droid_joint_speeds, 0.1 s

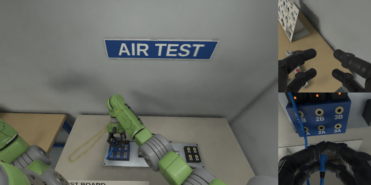R joints -39 22 37 32 131 159 -112, 362 133 150, -54 -2 -84, -4 -100 5, 0, tips 18 -3 146, 18 7 146, -18 7 145, -18 -15 146. L joints 56 21 35 95 135 128 -136, 417 686 471, 44 62 -65, 82 -57 0, 26, tips 18 21 146, 18 -21 147, -18 -21 147, -18 21 147. Torso joints 837. Base. Camera 113 6 863, 68 2 -73, 3 -100 0

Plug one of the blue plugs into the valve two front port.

[-0.03, 0.12, -0.43, 0.16, 0.30, -0.30, 0.14, 1.00, 0.000, 0.000, 0.000, 0.000, 0.000, 0.000, 0.000, 0.000, 0.000, 0.000, 0.000, 0.000, 0.00, 0.00, 0.01, 0.00, -0.01, 0.01, 0.00, 0.79, 0.000, 0.000, 0.000, 0.000, 0.000, 0.000, 0.000, 0.000, 0.000, 0.000, 0.000, 0.000, 0.000, 0.000, 0.000, 0.00]
